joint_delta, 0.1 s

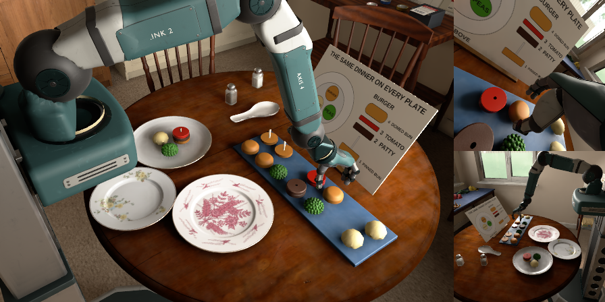R joints 19 69 92 -18 0, 626 -175 64, 0 0 -100, 95 -32 0, 62, tips 15 8 124, 23 85 125, 6 85 126. Torso joints 778. Base. Camera -37 -616 817, 44 62 -65, 82 -58 0

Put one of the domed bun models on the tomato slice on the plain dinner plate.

R508508483509498500t500500500i500500500m500500500 B500500500
